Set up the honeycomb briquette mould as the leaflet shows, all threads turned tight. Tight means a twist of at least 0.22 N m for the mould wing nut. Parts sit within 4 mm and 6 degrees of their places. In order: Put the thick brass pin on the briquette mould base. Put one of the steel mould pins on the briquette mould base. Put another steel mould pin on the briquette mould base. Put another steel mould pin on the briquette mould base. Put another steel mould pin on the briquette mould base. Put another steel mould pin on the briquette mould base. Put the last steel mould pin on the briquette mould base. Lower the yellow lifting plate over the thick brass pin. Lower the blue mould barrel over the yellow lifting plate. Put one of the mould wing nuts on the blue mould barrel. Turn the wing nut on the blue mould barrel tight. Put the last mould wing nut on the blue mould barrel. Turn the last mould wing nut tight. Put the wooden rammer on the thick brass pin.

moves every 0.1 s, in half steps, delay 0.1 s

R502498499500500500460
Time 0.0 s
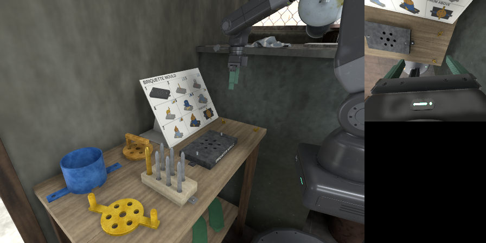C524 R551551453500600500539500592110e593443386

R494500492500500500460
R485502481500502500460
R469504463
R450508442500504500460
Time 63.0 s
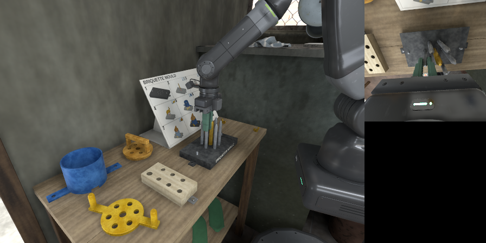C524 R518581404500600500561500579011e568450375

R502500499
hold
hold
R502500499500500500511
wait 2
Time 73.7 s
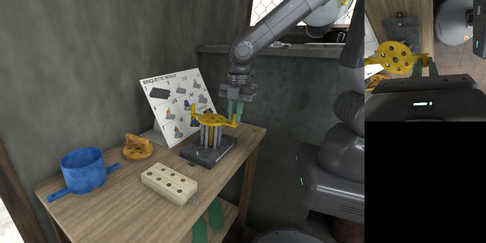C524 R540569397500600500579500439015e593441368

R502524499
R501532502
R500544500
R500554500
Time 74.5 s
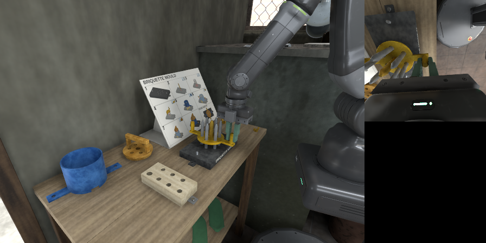C524 R540590397500600500579500439015e574447372

R502526499
R502514499
R501504502
hold
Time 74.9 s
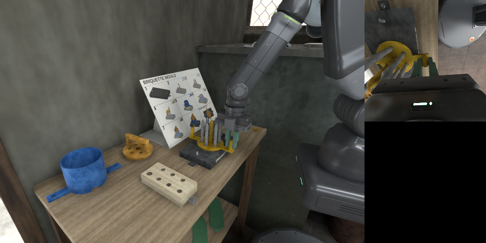C524 R540595397500600500579500439015e567451374

hold
hold
R502500499
hold
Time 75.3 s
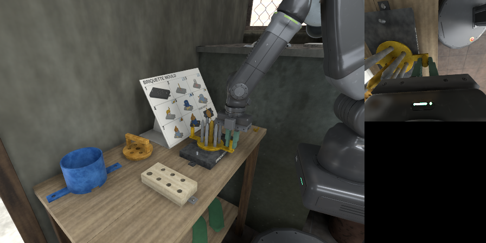C524 R540595397500600500579500439015e567451374

R502500499501500502513
R502502499500500500500
hold
hold
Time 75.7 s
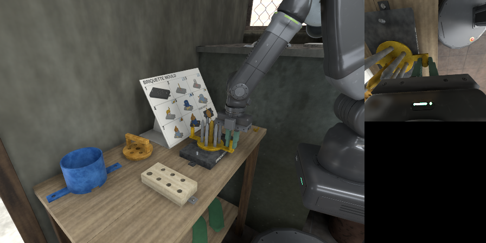C524 R540595397500600500579500439015e567451374

hold
hold
hold
R500490500
R500476500
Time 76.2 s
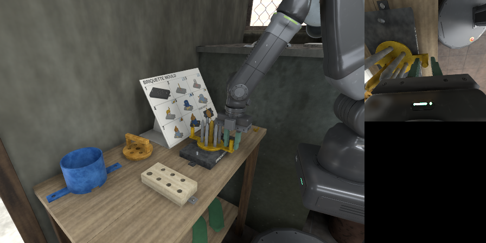C524 R540595397500600500579500439028e567451374

R502452499
R500426500500502500500
R486416495
R467424487500502500492
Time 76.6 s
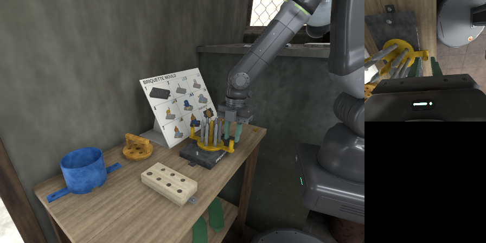C524 R540585397500600500579500438028e578446371

R442448477500502500500
R417474468500502500500
R406492464499504498500
R403496464
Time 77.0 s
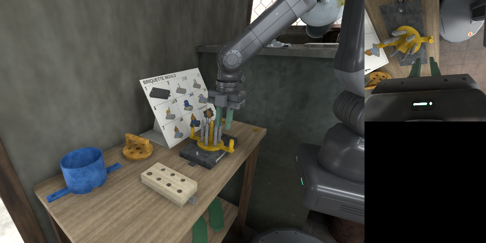C524 R527573393500600500578500437020e582444367

R403498464
R403498464500502503500
R403498464
R405496462500502500500
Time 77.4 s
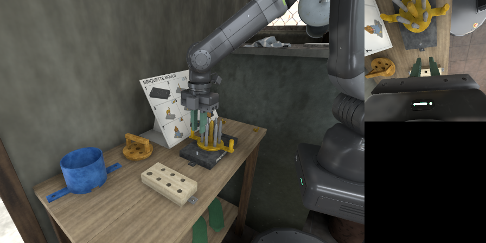C524 R505573384501600500577500436020e569449364

R405496462500504500500
R403498464
R405498465500502503500
R406496464
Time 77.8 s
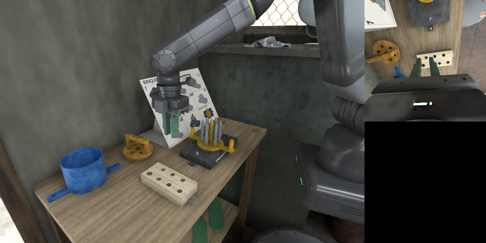C524 R483572376501600500575500434020e555457361

R406496464498502501500
R405496462
R405496465500504500500
R405496465
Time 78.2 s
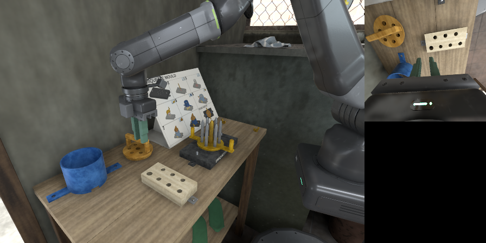C524 R462572368501600500574499433020e542468357

R406498464500502503500
R407496466500502503500
R419502471
R435512475500502503500
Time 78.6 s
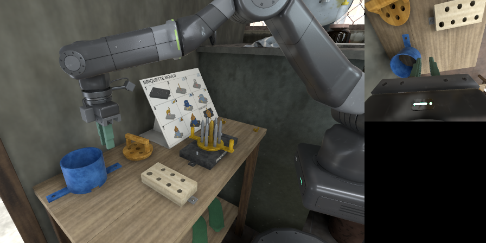C524 R440571360501600500573500431020e528485353

R457526483
R477540493
R492538499
R500526500500502500500
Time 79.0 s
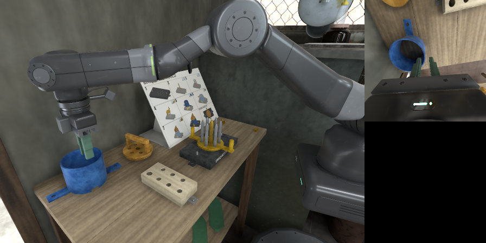C524 R429578356500600500572500431020e520500350

R503512500
hold
hold
R501498502
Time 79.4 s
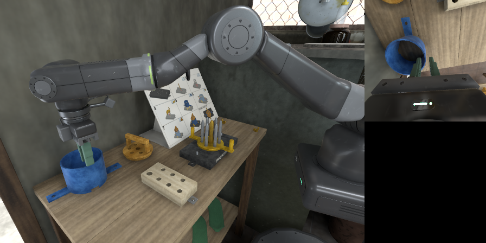C524 R429582356500600500571500430020e519502350

hold
R503500500
R503510500
R503524500
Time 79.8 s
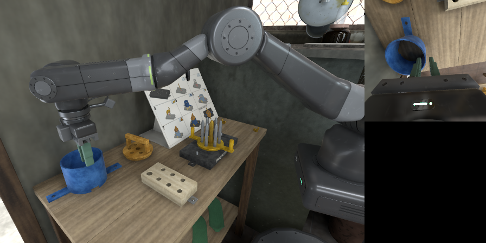C524 R429582356500600500571500430020e519502350

R504536502
R504538502
R501528502
R501516502
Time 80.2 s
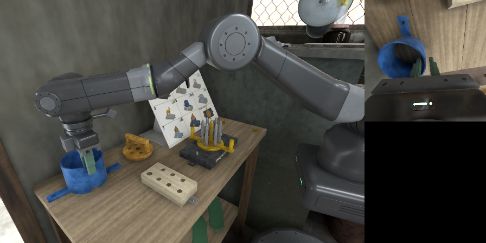C524 R429590356500600500571500430020e518505350

R503506500
hold
hold
R501498502500498500480
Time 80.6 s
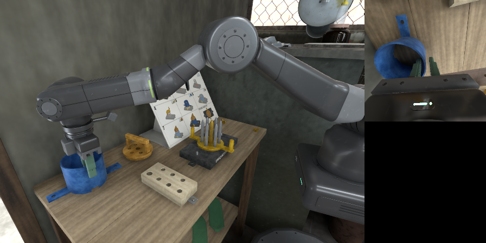C524 R429592356500600500571500430020e518506350

hold
hold
hold
hold
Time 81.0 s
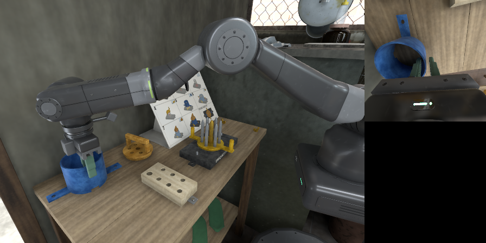C524 R429592356500600500572500431013e517506350

hold
R503494500
R503480500
R504458502
R511426507
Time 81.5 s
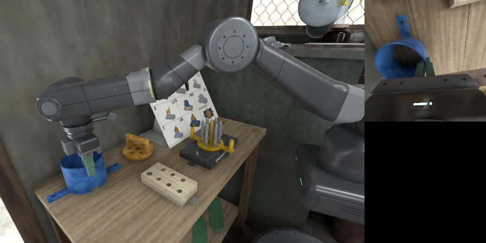C524 R429591356501600500572499430004e518506350

R527408515502498506500
R555412525
R579432537502498503500
R592452543
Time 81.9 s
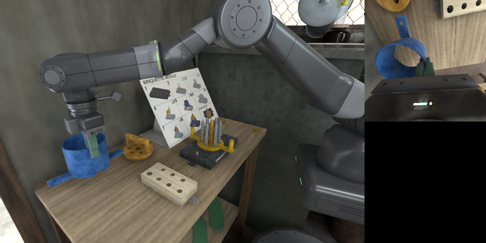C524 R435576358501600499573499431004e525491352

R597462544504498502500
R598464545504496502500
R598462545
R597462544501498502500
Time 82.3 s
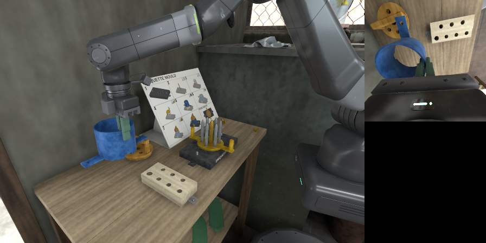C524 R457568368501600499574499433004e540470357

R597464544501498502500
R596464545
R597464546502498503500
R598462545502496503500
